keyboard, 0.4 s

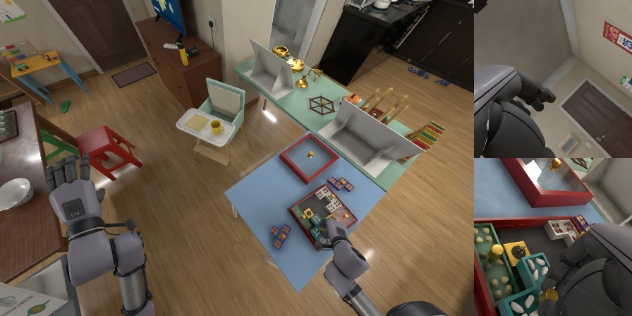R 385 783 58, 1 100 1, 39 -1 92, 7, tips 15 36 124, 22 59 125, 5 57 125, -12 43 56, -28 40 51. L -409 414 169, -51 46 73, 5 86 -51, 96, tips 15 12 123, 26 -105 124, 5 -106 125, -16 -106 122, -40 -102 103. Base. Camera 863, 0 88 48, 100 0 0

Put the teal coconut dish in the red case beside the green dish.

R> d1 f5 x7
